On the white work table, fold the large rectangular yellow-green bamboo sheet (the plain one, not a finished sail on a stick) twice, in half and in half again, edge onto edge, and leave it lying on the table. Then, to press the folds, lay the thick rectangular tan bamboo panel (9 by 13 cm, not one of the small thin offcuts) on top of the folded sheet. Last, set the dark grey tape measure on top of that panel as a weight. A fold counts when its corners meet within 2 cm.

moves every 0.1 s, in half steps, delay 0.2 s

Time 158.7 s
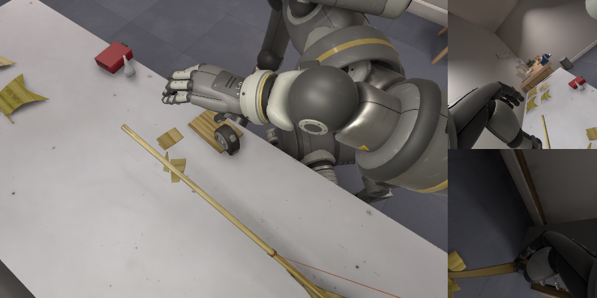C560 R482788406475588540425508435000t513535603i518544605m503542605r490538602l477540592e543698457 L490592325459589520580545461066t512500604i518421605m504422606r489421602l477420590e598584285

R502500502498494498500
R504500504498486498500e490498526
R504500506496476498500
R504498506492468496500
R506498508492464496500
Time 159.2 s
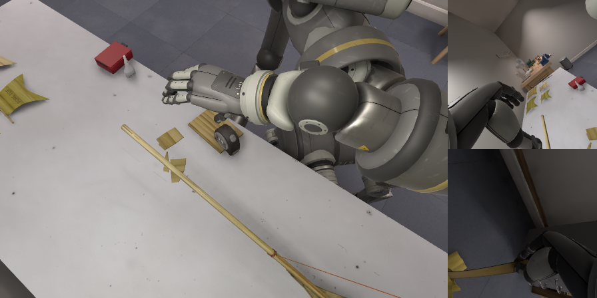C560 R483788407473589537430508429000t513535603i518544605m503542605r490538602l477540592e542697462 L490592325459589520580545461066t512500604i518421605m504422606r489421602l477420590e597584285

R506498508492464496500
R506498508492464496500
R506498508492464496500
R506500508492464496500
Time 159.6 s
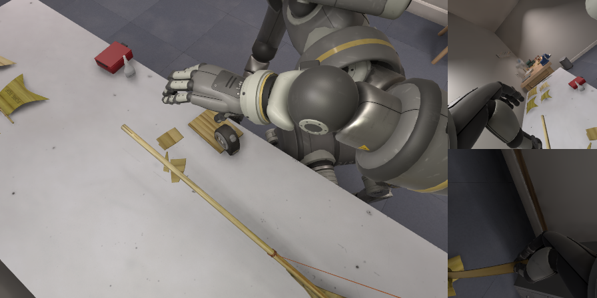C560 R484787408467591524451505413000t513535603i518544605m503542605r490538602l477540592e536695472 L490592325459589520580545461066t512500604i518421605m504422606r489421602l477420590e597584285

R504500508492466498500
R504500508492466496500
R504498508494464496500
R502498510494464496500
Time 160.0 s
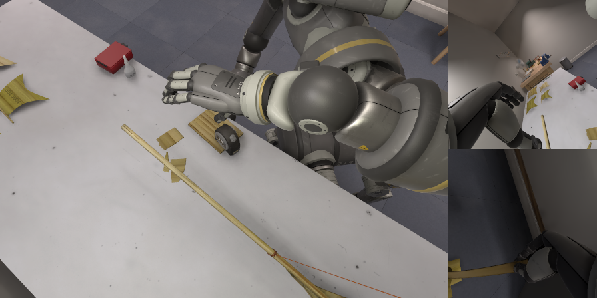C560 R485787409465593509476501403000t513535603i518544605m503542605r490538602l477540592e527691479 L490592325459589520580545461066t512500604i518421605m504422606r489421602l477420590e597584285

R504500510492464496500
R502500510492464496500
R502500510494464496500
R500500510494466498500
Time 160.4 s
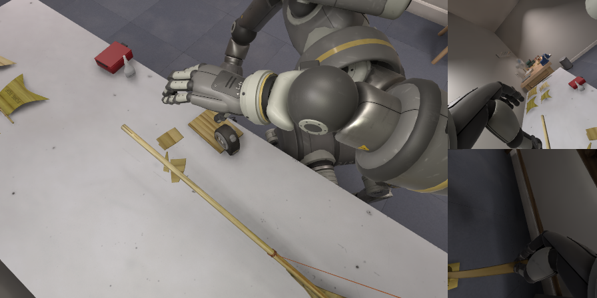C560 R486787411467594493507495400000t513535603i518544605m503542605r490538602l477540592e516685482 L490592325459589520580545461066t512500604i518421605m504422606r489421602l477420590e597584285

R500500508492466496500
R502500508492464496500
R500500508494464498500
R500500506494464498500
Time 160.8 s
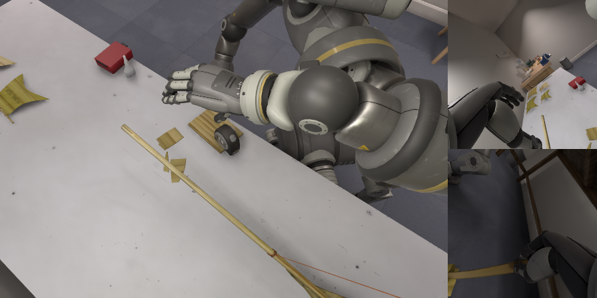C560 R486787412472594481530490405000t513535603i518544605m503542605r490538602l477540592e508682479 L490592325459589520580545461066t512500604i518421605m504422606r489421602l477420590e597584285

R498500506494464496500
R498500508494464496500i498473483
R500500508494466498500
R498500506496474498500
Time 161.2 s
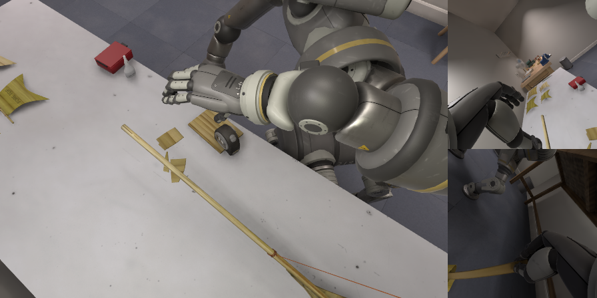C560 R487787413481593470554485418000t513535603i518544605m503542605r490538602l477540592e503681474 L490592325459589520580545461066t512500604i518421605m504422606r489421602l477420590e597584285

R500502504498482498500
R500500500498490498500
R500500500
hold
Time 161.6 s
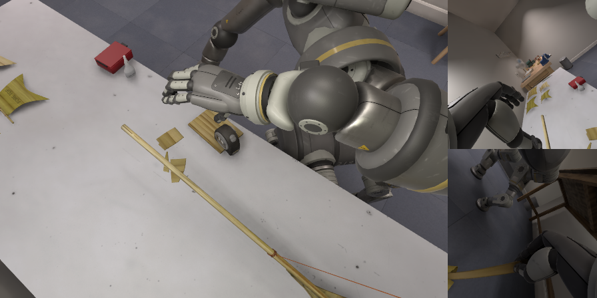C560 R487787415488593464568481429000t513535603i517544605m503542605r490538602l477540592e502682469 L490592325459589520580545461066t512500604i518421605m504422606r489421602l477420590e597584285

hold
R498498500 L500498500
R498498500500500502500e496500514
Re488502528 Le496512502
Re480506534 Le496518504
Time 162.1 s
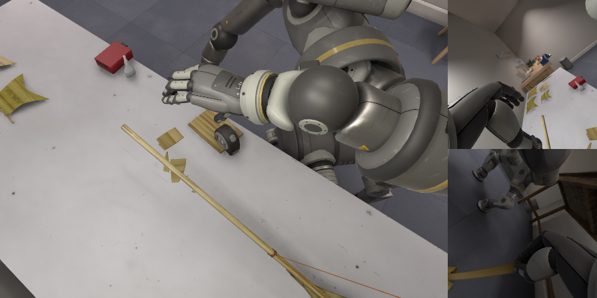C560 R486786414488592464569482430000t513535603i517544605m503542605r490538602l477540592e501682469 L490591325459589520580545461066t512500604i518421605m504422606r489421602l477420590e597584285

R498500500e478506534 Le494520504
R500500500e484506526 L500500500e494516502
Re492504512 Le496510502
L502498500
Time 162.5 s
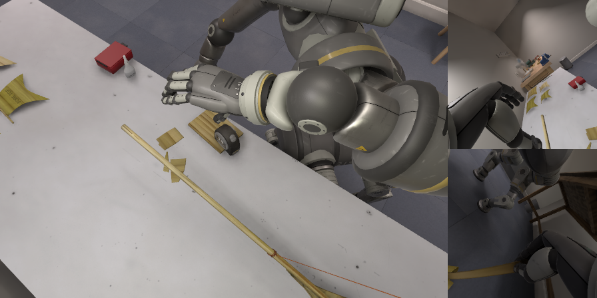C560 R487787414487592464569482429000t513535603i517544605m503542605r490538602l477540592e498683476 L489592325460589520580545461066t512500604i518421605m504422606r489421602l477420590e596588286

R500500500500500498500
hold
hold
R500500500
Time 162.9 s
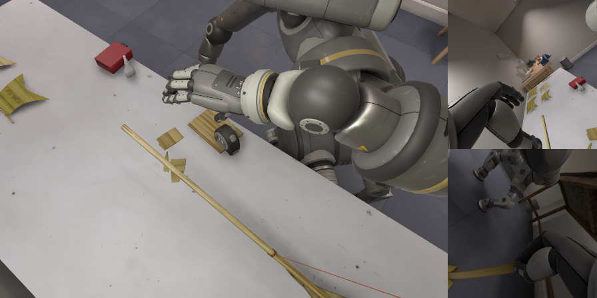C560 R487787414488592464569481430000t513535603i517544605m503542605r490538602l477540592e497683476 L490591325459589520580546461066t512500604i518421605m504422606r489421602l477420590e596589286

hold
R496502496502498500500
R492502490504496496500
R488504484506496494500
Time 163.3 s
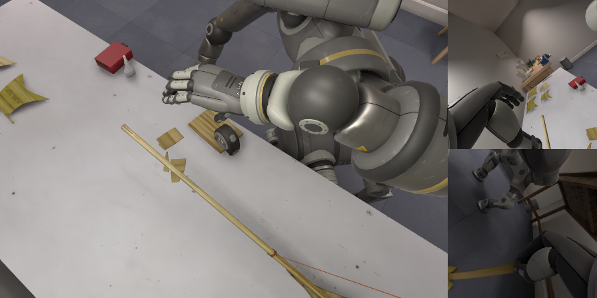C560 R486787414488593464569482430000t513535603i517544605m503542605r490538602l477540592e497683476 L490592325459589520580545461066t512500604i518421605m504422606r489421602l477420590e596589286

R486506482508494492500
R486506480510492492500
R484506480510494492500
R486508480510494492500
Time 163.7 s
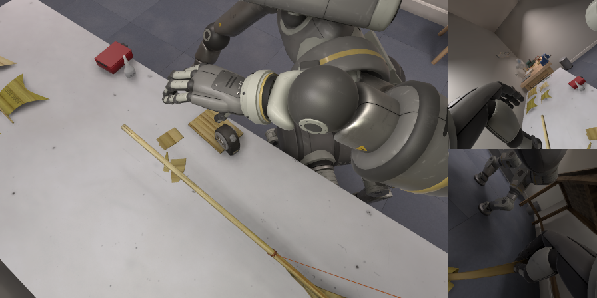C560 R484788411495595469571482432000t513535603i517544605m503542605r490538602l477540592e494684467 L490592325459589520580545461066t512500604i518421605m504422606r489421602l477420590e596589286

R486508482510492492500
R488508486506494492500
R494510492504496494500
R502512498502496498500
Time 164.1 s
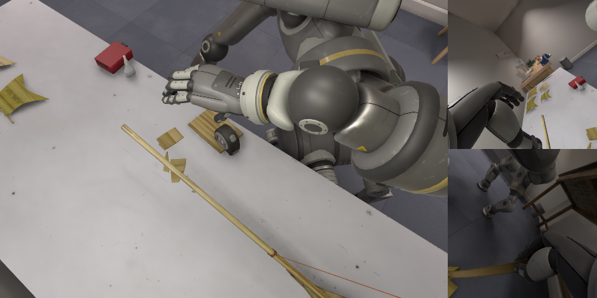C560 R481790407503597475573481434000t513535603i517544605m503542605r490538602l477540592e494686454 L490592325459589520580545461066t512500604i518421605m504422606r489421602l477420590e596589286

R506510502
R506510504500498500500
R504510504500498500500
R506510502500498500500
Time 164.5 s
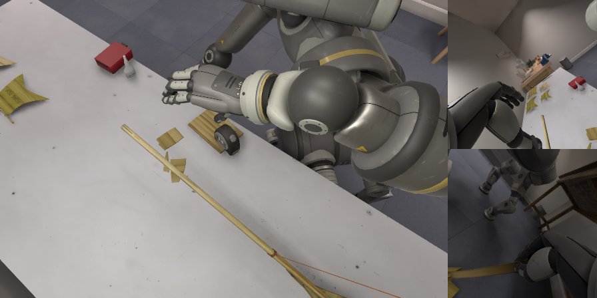C560 R481792407504597476574481436000t513535603i517544605m503542605r490538602l477540592e497688447 L490592325459589520580545461066t512500604i518421605m504422606r489421602l477420590e596589286

R506506504498498500500
R506504504
Re500500504
hold
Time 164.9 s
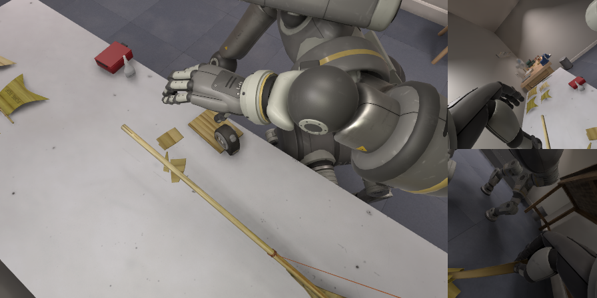C560 R483793408504597475575480437000t513535603i517544605m503542605r490538602l477540592e501690442 L490592325459589520580545461066t512500604i518421605m504422606r489421602l477420590e596589286

hold
L500500500
hold
hold
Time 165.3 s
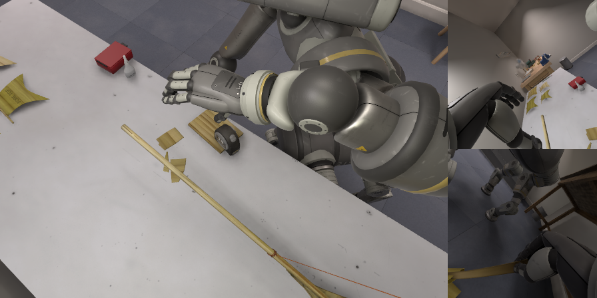C560 R483793408504597475575480437000t513535603i517544605m503542605r490538602l477540592e501690443 L490592325459589520580545461066t512500604i518421605m504422606r489421602l477420590e596589286

R498494498
R494488496i498473482
R492482496
R494478494 L500500500
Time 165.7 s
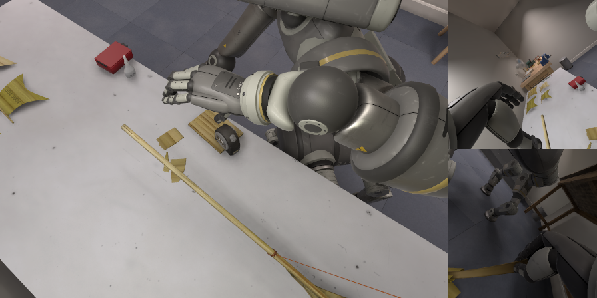C560 R482792407504597475575480437000t513535603i517543605m503542605r490538602l477540592e498689447 L490592325459589520580545461066t512500604i518421605m504422606r489421602l477420590e596589286

R494478494500498500500
R494478494
R494476494
R494476496
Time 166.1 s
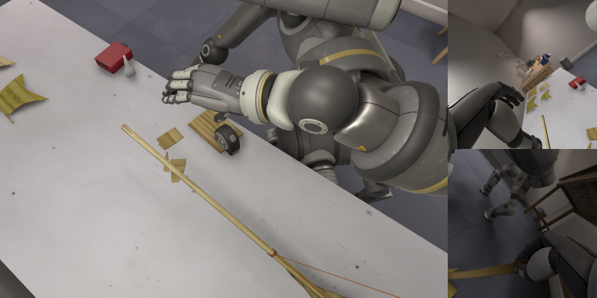C560 R481787406505597475576480438000t513534603i518543605m503542605r490538602l477540592e492684454 L489592325459589520580545461066t512500604i518421605m504422606r489421602l477420590e596589286

R494478494
R494478494
R494476494
R494478494
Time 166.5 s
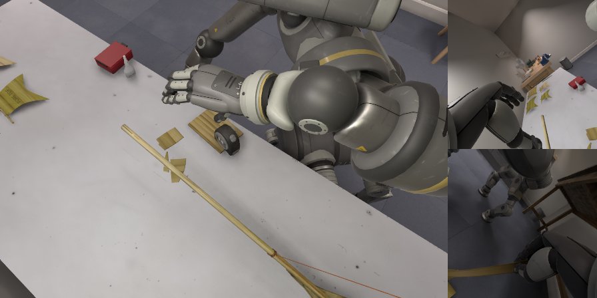C560 R479782405505597475576480438000t513534603i518543605m503542605r490538602l477540592e488680459 L489592325459589520580545461066t512500604i518421605m504422606r489421602l477420590e596589286

R496480494
R496482496
hold
hold
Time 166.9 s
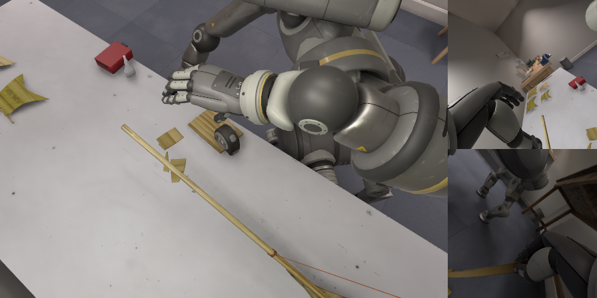C560 R478777404505597475576480438000t513534603i518543605m503542605r490538602l477540592e486677462 L489592325459589520580545461066t512500604i518421605m504422606r489421602l477420590e596589286

hold
hold
R500498498502506502500
R502496496504514504500
R504496496506524506500
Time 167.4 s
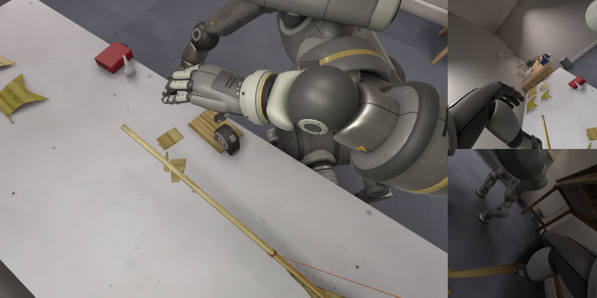C560 R478777404504597475575481437000t513534603i518543605m503542605r490538602l477540592e485677463 L489592325459589520580545461066t512500604i518421605m504422606r489421602l477420590e596589286

R506494494508532508500
R504494494508536508500
R504494494508536508500
R504496492508536508500
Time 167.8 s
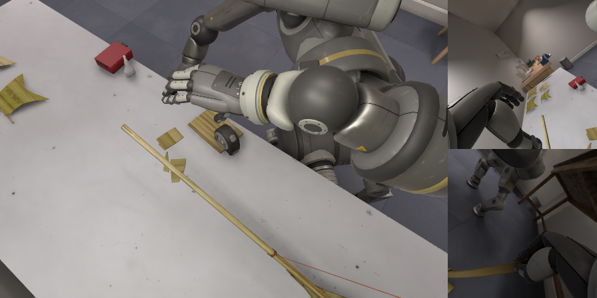C560 R479776402494598482559489420000t513534603i518543605m503542605r490538602l477540592e484673470 L490592325459589520580545461066t512500604i518421605m504422606r489421602l477420590e596589286

R504496492508536508500
R504496492508534510500
R504496490510534510500
R502498490510536508500
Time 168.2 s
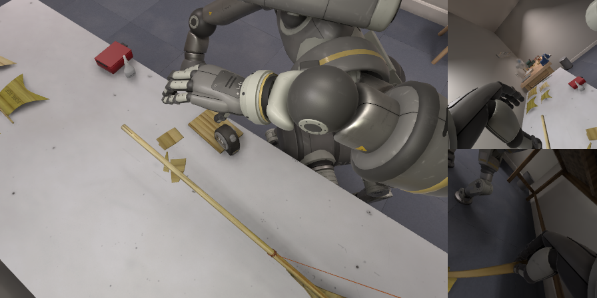C560 R479775401484598491536497407000t513534603i518543605m503542605r490538602l477540592e482670471 L489592325459589520580545461066t512500604i518421605m504422606r489421602l477420590e596589286

R500500492508536508500
R500500492508536508500e496500482
R500500492510536508500e504510490
R502502492510534508500e514520498
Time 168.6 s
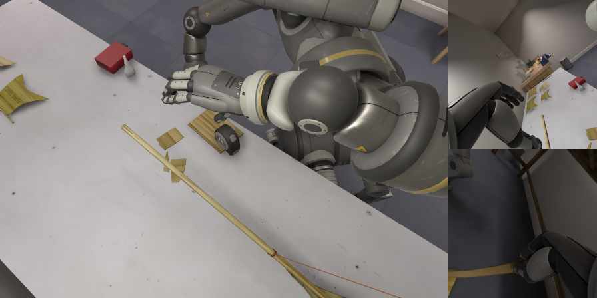C560 R479775400478597501513504401000t513534603i518543605m503542605r490538602l477540592e479667466 L489592325459589520580545461066t512500604i518421605m504422606r489421602l477420590e596589286

R500502490508534510500e524528504
R498502490508536510500e526532502
R498504492510536508500e522530492
R498504492510534508500e518526484
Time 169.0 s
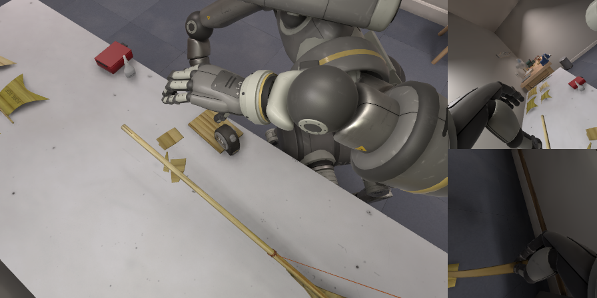C560 R479775398474595515486511402000t513534603i518543605m503542605r490538602l477540592e483673466 L490592325459589520580545461066t512500604i518421605m504422606r489421602l477420590e596589286

R498502492508536508500e518524478
R498504492508536508500
R496506492510536508500
R496506492510534508500
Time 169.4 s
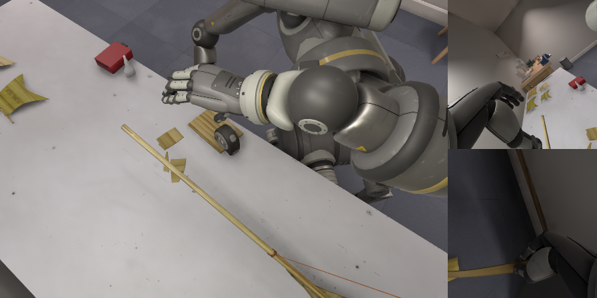C560 R479776397475592529459516410000t513534603i518543605m503542605r490538602l477540592e487678462 L490592325459589520580545461066t512500604i518421605m504422606r489421602l477420590e596589286

R496504492508534508500
R496504494506528508500
R498502496504520506500
R498502498e502502484
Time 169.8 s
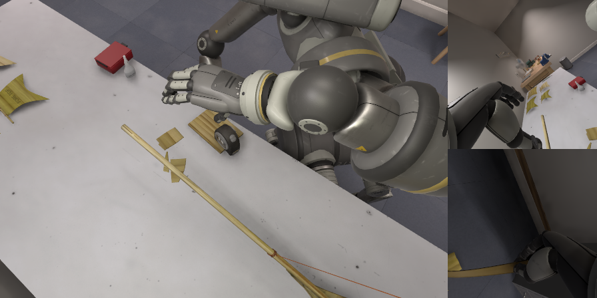C560 R478777396478589541436519425000t513534603i518543605m503542605r490538602l477540592e492684456 L490592325459589520580545461066t512500604i518421605m504422606r489421602l477420590e596589286

R500500498502502500500e496498490
hold
R500500500
hold
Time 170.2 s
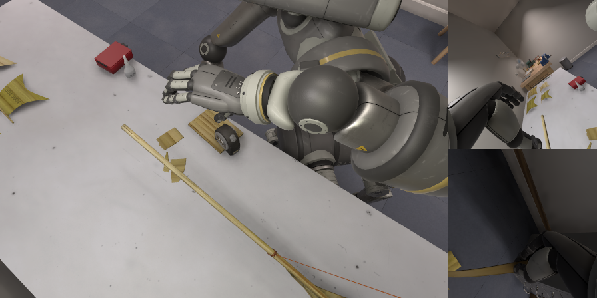C560 R478777395480587544431520430000t513534603i518543605m503542605r490538602l477540592e492684454 L489592325459589520580545461066t512500604i518421605m504422606r489421602l477420590e596589286

hold
R498508502500502500500
R500516504500504500500
R502520504
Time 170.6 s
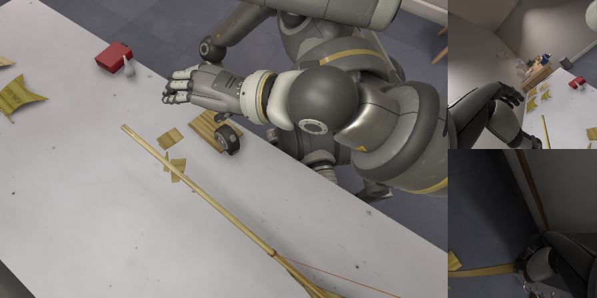C560 R478778396480587545431520431000t513534603i518543605m503542605r490538602l477540592e492684454 L489592325459589520580545461066t512500604i518421605m504422606r489421602l477420590e596589286

R502520504500502498500
R502520502500500496500
R502520502
R502522502500498498500
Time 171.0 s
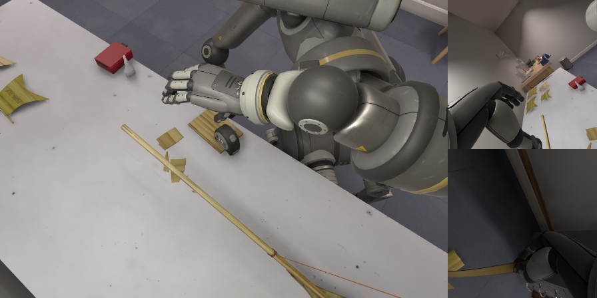C560 R478782397482588545430521431000t513534603i518543605m503542605r490538602l477540592e494686452 L489592325459589520580545461066t512500604i518421605m504422606r489421602l477420590e596589286

R502522502500496498500
R504520502500496498500
R504520504500498498500
R504520504500498498500
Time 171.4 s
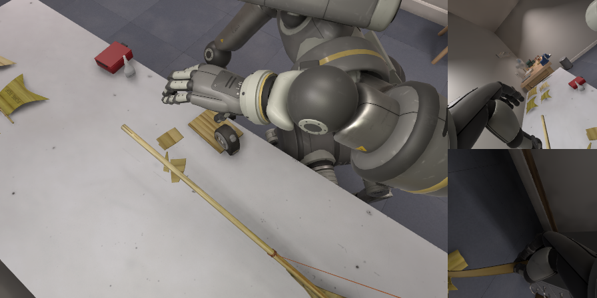C560 R479787397482588544432522430000t513534603i518543605m503542605r490538602l477540592e496688451 L489592325459589520580545461066t512500604i518421605m504422606r489421602l477420590e596589286

R504518504500498498500e504502490
R504516504
R502516502500500498500
R506518504500498498500
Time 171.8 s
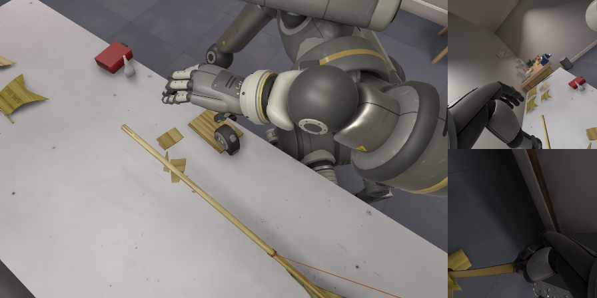C560 R479791398483588544433522429000t513534603i518543605m503542605r490538602l477540592e498689449 L490592325459589520580545461066t512500604i518421605m504422606r489421602l477420590e596589286

R504516504
R506516504
R506516502500498498500
R504516502e516512502
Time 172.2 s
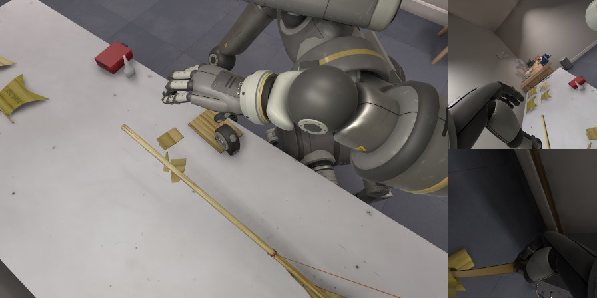C560 R481795399483588544434523429000t513534603i518543605m503542605r490538602l477540592e500690448 L489592325459589520580545461066t512500604i518421605m504422606r489421602l477420590e596589286

R504516504e520512504
R504516506498498500500
R504514502
R506516504500498498500
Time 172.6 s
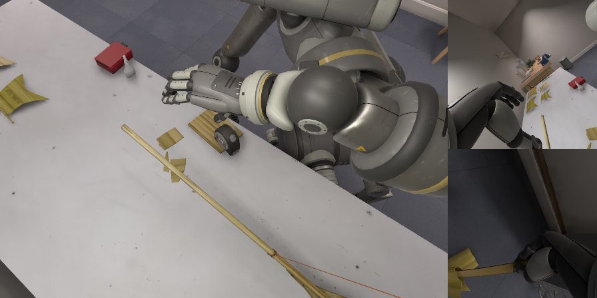C560 R482798399483589543435523427000t513534603i518543605m503542605r490538602l477540592e504692448 L490592325459589520580545461066t512500604i518421605m504422606r489421602l477420590e596589286

R506516504
R504516506
R504516504500498500500
R504516502
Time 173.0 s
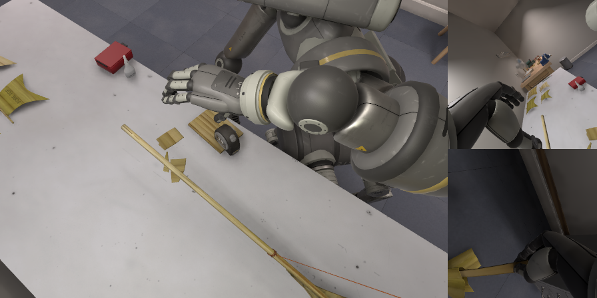C560 R483802400483589543436524427000t513534603i518543605m503542605r490538602l477540592e506694446 L490592325459589520580545461066t512500604i518421605m504422606r489421602l477420590e596589286

R504514502498498498500
R502508502
R500502502500500500500
hold
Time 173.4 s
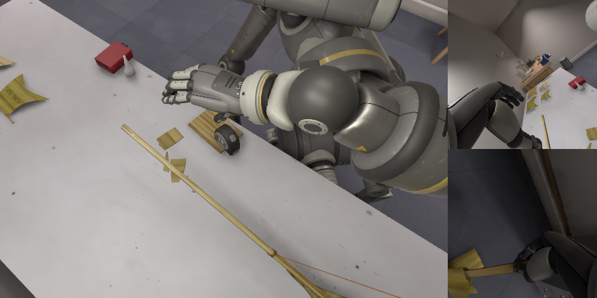C560 R483805401484589542437524426000t513534603i518543605m503542605r490538602l477540592e508695445 L489592325459589520580545461066t512500604i518421605m504422606r489421602l477420590e596589286

hold
R502504500
R504506500
R506504500
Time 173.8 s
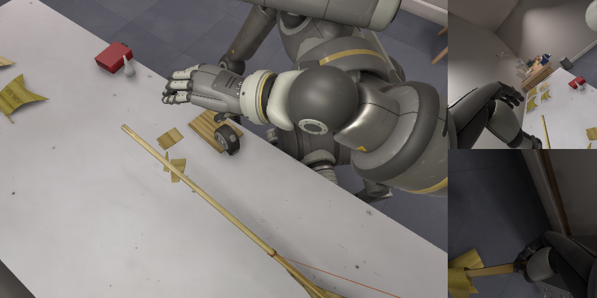C560 R484805401483589543437524426000t513534603i518543605m503542605r490538602l477540592e508695445 L489592325459589520580545461066t512500604i518421605m504422606r489421602l477420590e596589286

R508498502500500502500
R508490502498500502500
R508484504498500502500
R506482506498500504500
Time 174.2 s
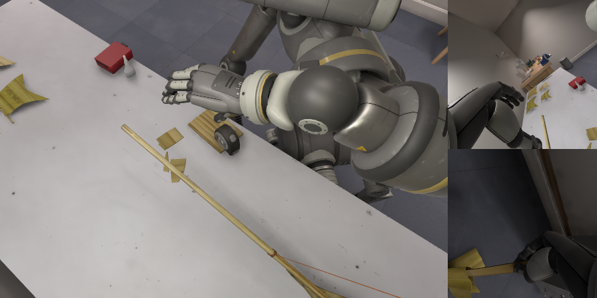C560 R485804401483589542437523426000t513534604i518543605m503542605r490538602l477540592e509695446 L489592325459589520580545461066t512500604i518421605m504422606r489421602l477420590e596589286

R508482504496500504500
R506482506498500504500
R506482506498500504500
R506482504
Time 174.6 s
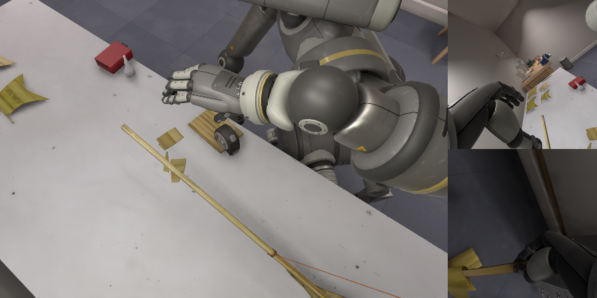C560 R487800402480589540436519425000t513534604i517543605m503542605r490538602l477540592e507694451 L489592325459589520580545461066t512500604i518421605m504422606r489421602l477420590e596589286

R504484504498500502500e490494512
R502490502e492494504
Re498498500
hold
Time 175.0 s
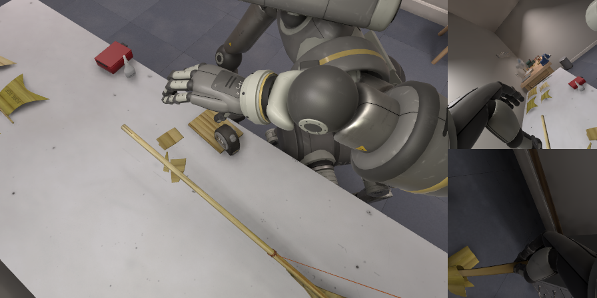C560 R487797403478589539436517425000t513534604i518543605m503542605r490538602l477540592e505693455 L490592325459589520580545461066t512500604i518421605m504422606r489421602l477420590e596589286

hold
hold
R502508498502496500500
R502518496504490498500
R504522494504488498500
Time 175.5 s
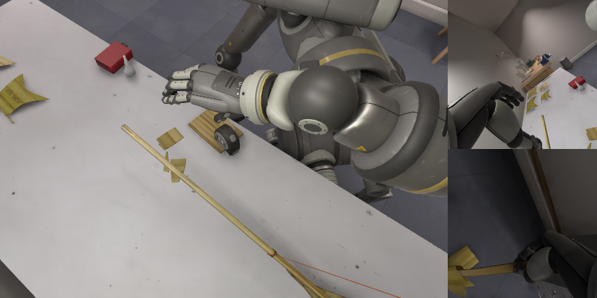C560 R488798402478589539438518424000t513534604i517543605m503542605r490538602l477540592e506693454 L490592325459589520580545461066t512500604i518421605m504422606r489421602l477420590e596589286

R504524494504488498500
R502522496504494496500
R496516500504506496500
R492510506502520498500
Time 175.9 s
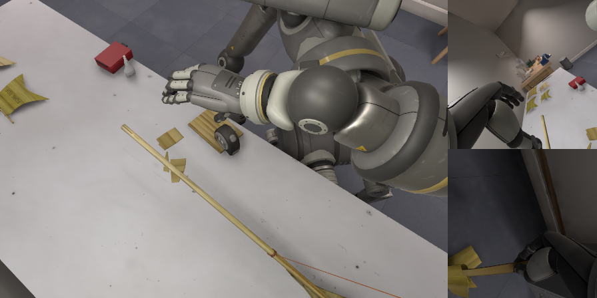C560 R488803402477588541443522421000t513534604i518543605m503542605r490538602l477540592e508695449 L489592325459589520580545461066t512500604i518421605m504422606r489421602l477420590e596589286

R490504512500530500500
R488500516500536502500
R490500514500536500500e502502492
R494500516500536500500
